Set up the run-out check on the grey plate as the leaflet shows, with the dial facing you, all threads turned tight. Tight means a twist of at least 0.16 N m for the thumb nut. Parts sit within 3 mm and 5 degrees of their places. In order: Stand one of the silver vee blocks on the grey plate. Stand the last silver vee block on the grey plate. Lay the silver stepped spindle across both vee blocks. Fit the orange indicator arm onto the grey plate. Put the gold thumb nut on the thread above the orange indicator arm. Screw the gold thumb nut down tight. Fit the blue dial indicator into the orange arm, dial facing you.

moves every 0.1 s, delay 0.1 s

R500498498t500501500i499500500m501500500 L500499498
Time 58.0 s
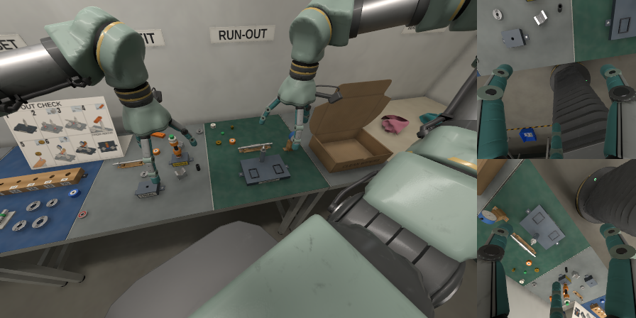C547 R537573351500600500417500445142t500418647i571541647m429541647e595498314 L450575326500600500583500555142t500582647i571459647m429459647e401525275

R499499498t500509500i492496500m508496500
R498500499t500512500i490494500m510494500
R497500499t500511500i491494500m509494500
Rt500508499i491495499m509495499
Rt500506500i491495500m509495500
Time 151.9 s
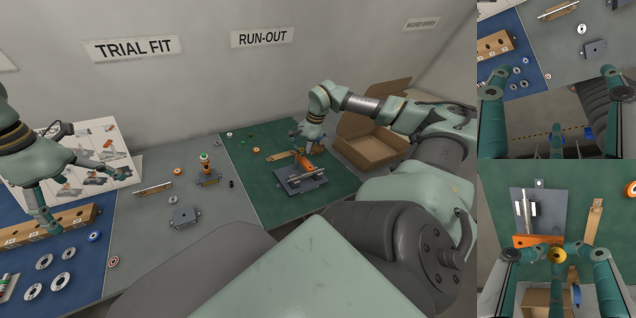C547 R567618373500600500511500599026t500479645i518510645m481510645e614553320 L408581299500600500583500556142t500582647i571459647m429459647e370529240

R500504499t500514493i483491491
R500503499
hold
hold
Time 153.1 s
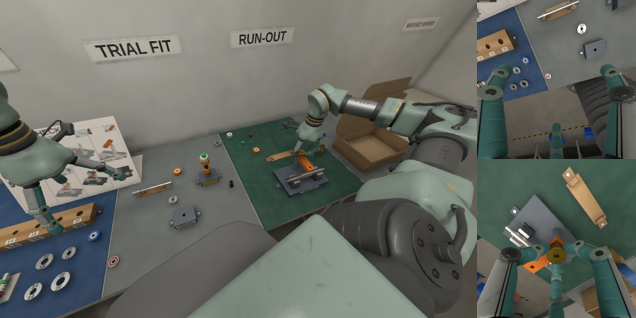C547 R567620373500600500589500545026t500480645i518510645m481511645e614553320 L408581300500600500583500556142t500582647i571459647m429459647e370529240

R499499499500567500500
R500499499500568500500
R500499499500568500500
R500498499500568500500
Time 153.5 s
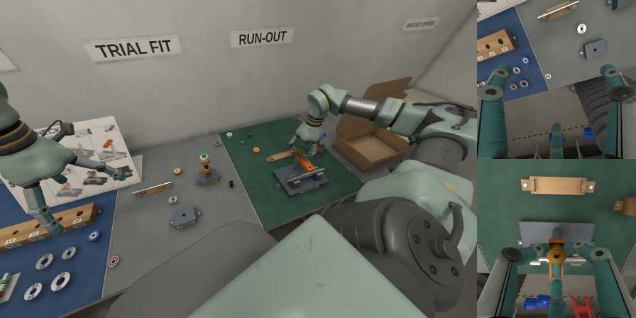C547 R567620373500600500594500467026t500480645i518510645m482511645e614553320 L408581300500600500583500556142t500582647i571459647m429459647e370529240

R499498499500567500500
R499499499500566500500
R499499499500566500500i482492491m518489490
R499498498500566500500
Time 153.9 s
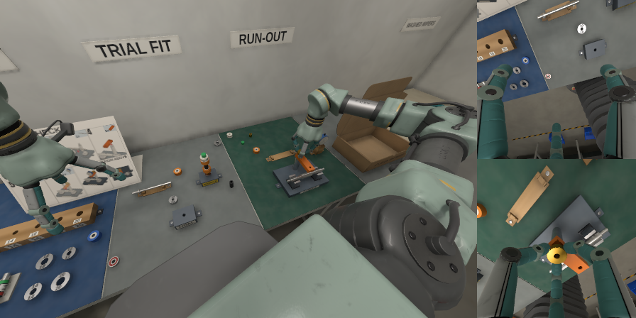C547 R567621373500600500542500409026t500480645i519510645m482511645e614553320 L408580299500600500583500556142t500582647i571459647m429459647e370529240

R499498498500567500500
R499498498500567500500
R499499498500567500500
R499498498500566500500
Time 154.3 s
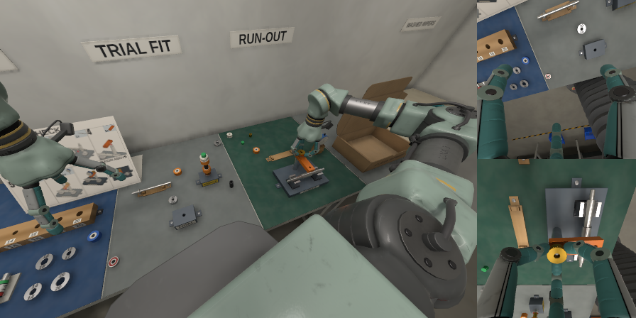C547 R567620373500600500465500406026t500480645i519511645m482511645e614553320 L408580299500600500583500556142t500582647i571459647m429459647e370529240

R499498498500566500500
R499498499500567500500
R499498499500567500500
R499498499500567500500
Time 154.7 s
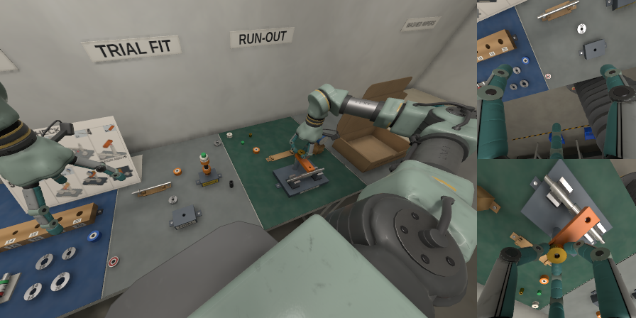C547 R567620373500600500408500460026t500480645i519511645m482511645e614553320 L408580299500600500583500556142t500582647i571459647m429459647e370529240

R499498499500566500500
R499498499500566500500
R499498499500566500500
R498498499500567500500
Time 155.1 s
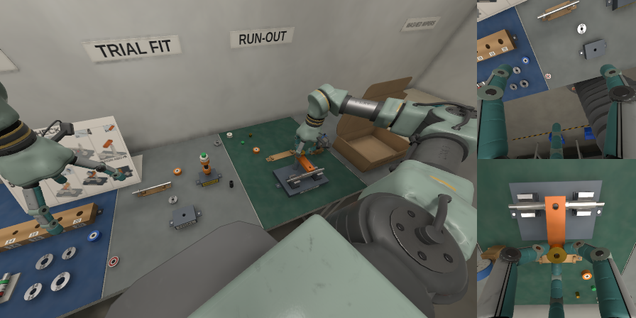C547 R567621373500600500407500537026t500480645i519510645m482511645e614553320 L408580299500600500583500556142t500582647i571459647m429459647e370529240

R498498499500563500500
R499498499500545500500
R499498499
hold
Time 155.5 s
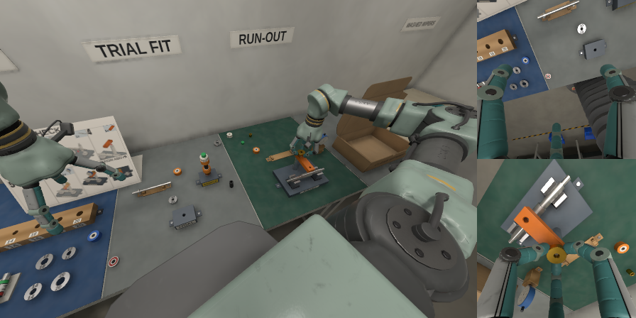C547 R567621373500600500443500582026t500479645i518510645m482510645e614553320 L408580299500600500583500556142t500582647i571459647m429459647e370529240

hold
hold
R499498499500498500500t500507497i490496496m509494496
R499497499500496500500t500499500i499500500m501500500
R499497499500494500500t500499500i501501500m499501500
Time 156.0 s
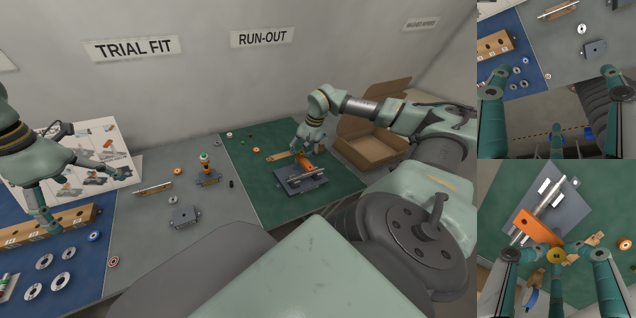C547 R567620373500600500443500582027t500478645i519511645m481510646e613553320 L408581299500600500583500556142t500582647i571459647m429459647e370529240

R499497499501489500500t500498500i502501500m498502500
R499498499501472500500t500498500i503501500
R500498499501454500500i502501500m499501500
R500498499500440500500t500500499
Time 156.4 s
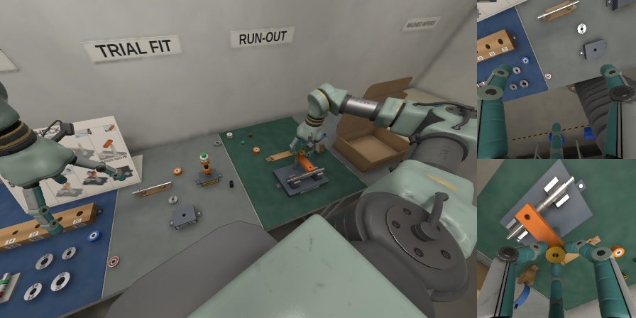C547 R567620373500600500422500563033t500475646i521512645m479512646e614553320 L408581299500600500583500556142t500582647i571459647m429459647e370529240

R500498498500436500500
R500498498500434500500
R500498498500434500500
R500498499500434500500
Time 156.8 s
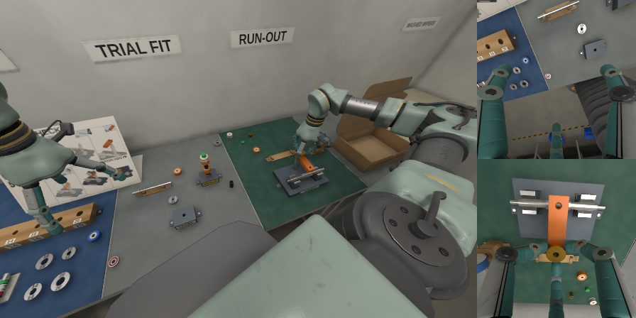C547 R567620373500600500401500490033t500475645i522512645m479512646e614553320 L408581299500600500583500556142t500582647i571459647m429459647e370529240

R500499499500435500500t500499501i501501500m499501500
R499499499500434500500t500498501i502501500m498501500
R499499498501434500500t500497502i502502501m497502501
R500498498501434500500
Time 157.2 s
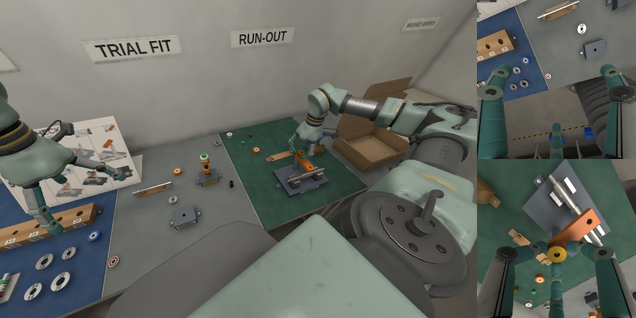C547 R567620373500600500437499422037t500474646i523513646m477513646e614553320 L408581299500600500583500556142t500582647i571459647m429459647e370529240

R500498498501434500500i502501501
R500498499500434500500t500499500
R500498499500434500500
R500498499500435500500
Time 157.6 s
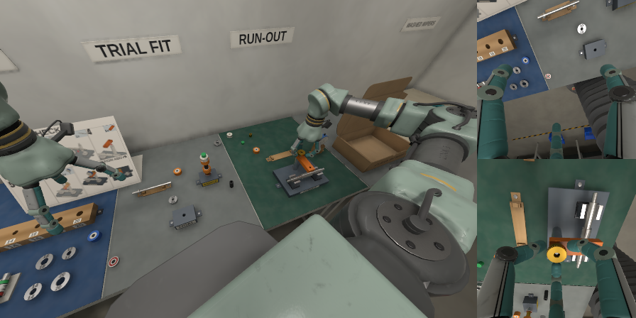C547 R567620373500600500511500401040t500472647i524514646m476514647e614553320 L408580299500600500583500556142t500582647i571459647m429459647e370529240

R500498498501435500500
R500498498501435500500
R500498499501434500500
R500499499500434500500
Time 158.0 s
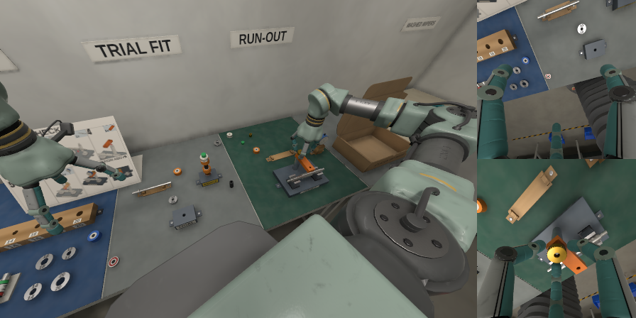C547 R567620373500600500578500437040t500472647i525514646m476514647e614553320 L408581299500600500583500556142t500582647i571459647m429459647e370529240

R499499499500434500500
R499498499500434500500
R499498498501434500500
R500498498501434500500
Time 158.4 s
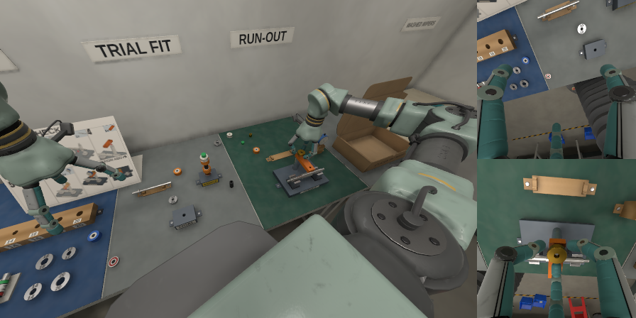C547 R567620373500600500599500511040t500472647i525514646m476514647e614553320 L408581299500600500583500556142t500582647i571459647m429459647e371529240

R500498498501434500500
R500498499500434500500
R500499499500438500500
R500499499500457500500
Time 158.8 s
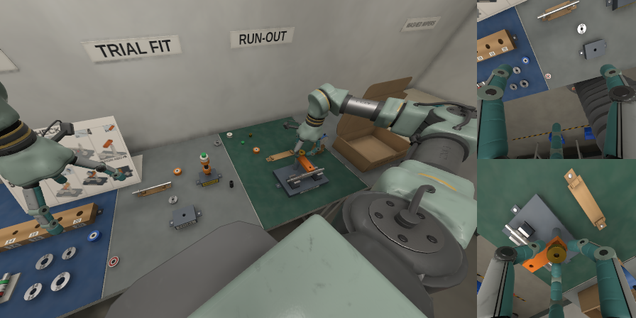C547 R567620373500600500563500578040t500472647i525514646m476514647e614553320 L408580299500600500583500556142t500582647i571459647m429459647e370529240

R500498499500477500500
R500498498
hold
hold
